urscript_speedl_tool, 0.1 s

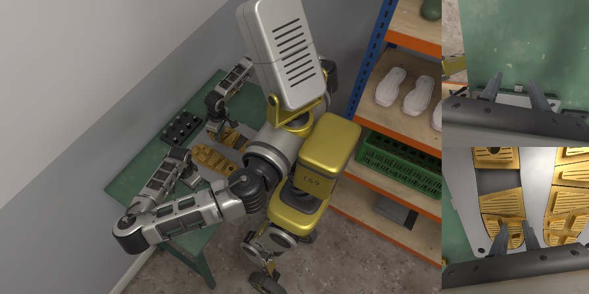R -96 1116 813, 0 100 0, -44 0 -90, 28. L -201 1077 556, 0 100 0, -76 0 65, 50. Base. Camera 1169, -7 83 56, 100 8 0

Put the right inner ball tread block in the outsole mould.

speedl(in_tool([-0.006, 0.000, 0.027, 0.00, 0.00, 0.00]), a=5) # right
rq_move(203) # right
speedl(in_tool([0.000, 0.000, 0.000, 0.00, 0.00, 0.00]), a=5) # left
rq_move(138) # left
set_base([0.000, 0.000, 0.00])
